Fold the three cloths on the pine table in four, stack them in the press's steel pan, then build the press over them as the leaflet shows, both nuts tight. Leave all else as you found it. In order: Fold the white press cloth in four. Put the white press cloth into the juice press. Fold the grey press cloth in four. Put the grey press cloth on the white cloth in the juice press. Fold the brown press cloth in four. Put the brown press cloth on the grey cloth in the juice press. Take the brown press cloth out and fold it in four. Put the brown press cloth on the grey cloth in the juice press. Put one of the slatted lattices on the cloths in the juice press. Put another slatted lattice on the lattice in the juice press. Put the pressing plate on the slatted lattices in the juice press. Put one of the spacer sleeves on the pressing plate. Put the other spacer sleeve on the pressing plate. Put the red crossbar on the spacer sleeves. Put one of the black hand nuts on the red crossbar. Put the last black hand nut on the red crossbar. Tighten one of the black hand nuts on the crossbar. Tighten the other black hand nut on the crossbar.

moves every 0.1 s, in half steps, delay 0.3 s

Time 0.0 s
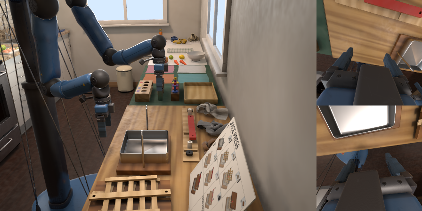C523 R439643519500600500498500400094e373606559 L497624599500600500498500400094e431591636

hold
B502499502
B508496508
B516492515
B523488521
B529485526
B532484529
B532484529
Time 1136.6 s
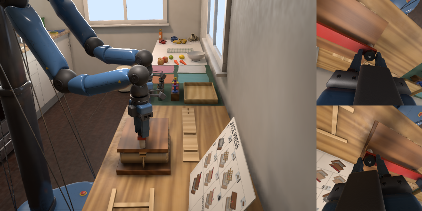C523 R481632489500600501437500577040e406585515 L482632550500600500464500593041e418569598

R500500500500398500500 L500500500499398501500
R500500500500398500500 L500498500499398501500
R500500500500398500500 L499498501500398500500
R500498500500398500500 L497498500500398500500
R500498500500398500500 L497500500500398500500
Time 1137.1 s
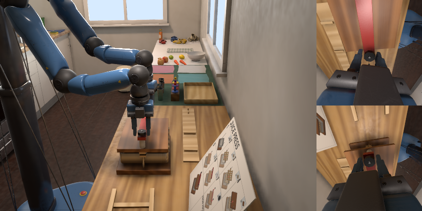C523 R480632489500600500400500490040e406585515 L482632550500600500402500521041e419568598

R499498501500398500500 L500500500500398500500
R499500501500398500500 L500500500500398500500
R500500500500398500500 L500500500500398500500
R500500500500398500500 L500500500500398500500
R500498500500400500500 L500498500500398500500
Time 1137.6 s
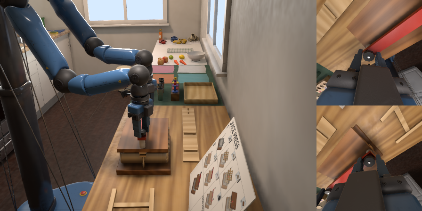C523 R480632489500600500462500408040e406585515 L482632550500600500435500424041e419569598

R500498500500398500500 L500498500500398500500
R500500500500398500500 L500498500500398500500
R500500500500398500500 L500500500499398499500
R499500501500398500500 L500500500499398499500
R499498501500398500500 L499500501500398500500
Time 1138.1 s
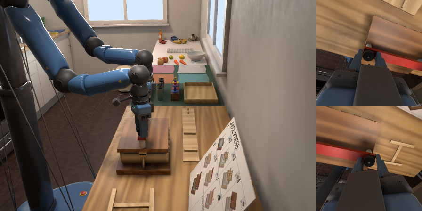C523 R481632489500600500547500412040e406585515 L482632550500600500518500402041e419568598

R500498500500398500500 L499498501500398500500
R500500500500398500500 L500498500500398500500
R499500499500398500500 L500500500500398500500
R499500499500398500500 L500500500500398500500
R500498500500398500500 L500500500499398499500
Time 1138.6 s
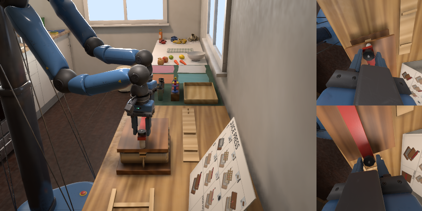C523 R481632489500600500600500490040e406585515 L482631550500600500592500460041e419569598

R499498501500406500500 L500498500499406499500
R499498501501442499500 L499498501500442500500
hold
R500500500500498500500 L499500499500498500500
hold
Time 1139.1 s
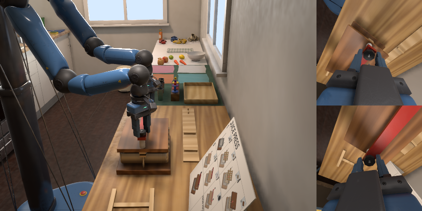C523 R480631489500600500567500574040e406585515 L482631550500600500586500550041e419569598

R500500500500500500460 L500500500500500500460
hold
hold
hold
hold
hold
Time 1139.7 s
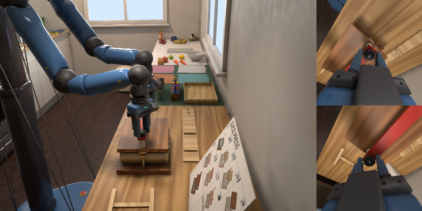C523 R481632489500600500566500575033e406585515 L482632550500600500586500551041e419569598

R500500500500508500500 L500498500500508500500
R500500500500544500500 L500498500500544500500
R500500500500582500500 L500498500500582500500
R500500500500598500500 L500500500500600500500
R500500500500602500500 L500500500500602500500
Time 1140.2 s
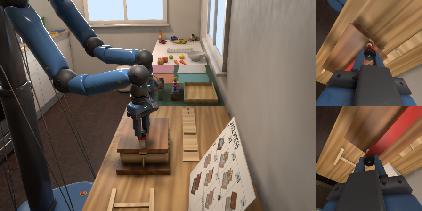C523 R481632489500600500568500574030e406585515 L482632550500600500587500549031e419569598

R500500500500602500500 L500500500500602500500
R500500500500602500500 L501500501500602500500
R500500500500602500500 L503500500500602500500
R500500500500594500500 L503498500500594500500
R501500501500558500500 L503498500500558500500
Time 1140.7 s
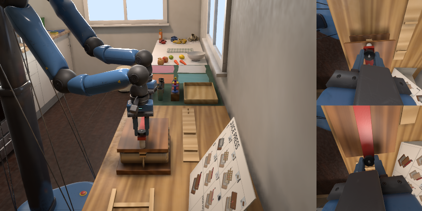C523 R480632489500600500600500493030e406585515 L482632550500600500593500463031e418569598

R501500501500520500500 L503498500500520500500
R501500501500504500500
hold
hold
R500500500500518500500 L504498499500518500500
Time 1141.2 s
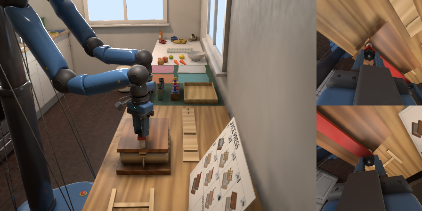C523 R480632489500600500575500434030e406585515 L482632550500600500551500414031e418569598

R500500500500538500500 L504498499500538500500
R503500500500546500500 L504498499500544500500
R503500500500542500500 L504498499500542500500
R503500500500526500500 L504498499500526500500
hold
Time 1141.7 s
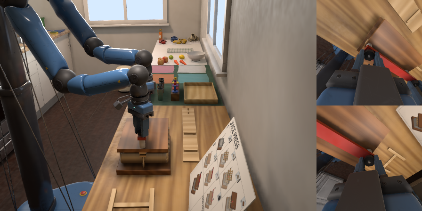C523 R480632489500600500565500424030e406585515 L482632550500600500538500407031e418569598

hold
R503500500500518500500 L504498499500518500500
R503500500500538500500 L504498499500538500500
R503500500500544500500 L504498499500544500500
R503500500500542500500 L504498499500542500500
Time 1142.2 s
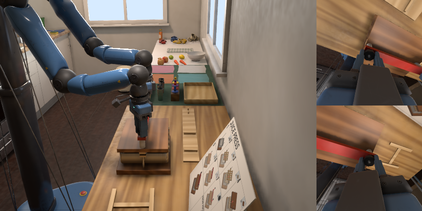C523 R480632489500600500548500412030e406585515 L482632550500600500518500402031e418569598

R501500499500526500500 L504498496500526500500
hold
R503500500500502500500
L506498497500500500500
hold
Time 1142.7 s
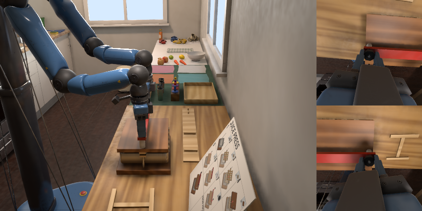C523 R480632489500600500516500401030e406585515 L482632550500600500484500401031e418569598

R503500500500504500500 L504498496500502500500
R501500499500520500500 L504498496500518500500
R501500499500536500500 L504498496500536500500
R501500499500544500500 L504498496500544500500
R501500499500542500500 L504500496500542500500
R501500499500526500500 L504500496500526500500
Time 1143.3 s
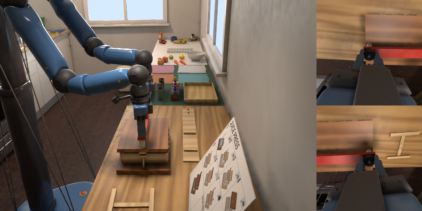C523 R480632489500600500508500400030e406585515 L482632550500600500478500403031e418569598

hold
hold
hold
hold
R503500497
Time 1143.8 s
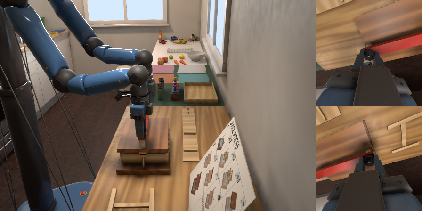C523 R480632489500600500481500402030e406585515 L482632551499600500451499413031e419569598

R504500496
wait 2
R504500496500520500500 L504498496501518499500
R504500496500540500500 L504498496501538499500
R504500496500546500500 L504500496501544499500
R504500496500542500500 L504500496501542499500
R504500496500526500500 L503500494501528499500
R504500496500510500500
hold
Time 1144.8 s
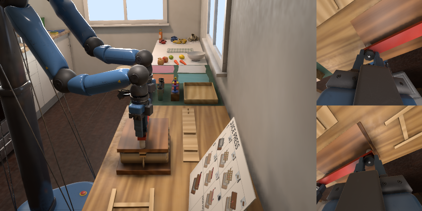C523 R480632489500600500455500411030e406585515 L482632551499600500430499429031e419569598

hold
R504500496500520500500 L503500494501518499500
R504500496500540500500 L503500494501538499500
R504500496500546500500 L503500494501546499500
R504500496500544500500 L503500494500544497500
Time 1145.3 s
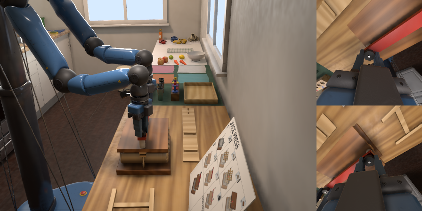C523 R480632489500600500447500415030e406585515 L482632551499600500423499436031e419569598

R504500496500528500500 L503500494500526497500
hold
hold
R503500494500522500500 L503500494500522497500
R503500494500540500500 L503500494500540497500
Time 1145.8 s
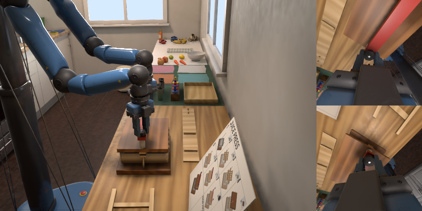C523 R480632489500600500422500437030e406585515 L482632551499600500407499464031e419569598

R503500494500546500500 L503500494499546499500
R503500494500544500500 L502500493499544499500
R503500494500528500500 L502500493499528499500
hold
hold
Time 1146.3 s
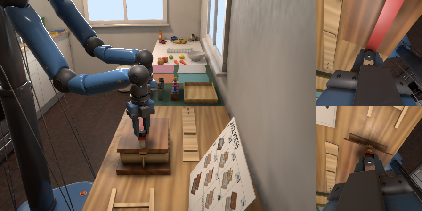C523 R480632490500600500410500456030e406585515 L482632551499600500401499486031e419568598

R503500494500522500500 L500500494500524500500
R503500494500542500500 L500500494500542500500
R503500494500548500500 L500500494499548499500
R503500494500544500500 L500500494499546499500
R503500494500528500500 L500500494500532500500
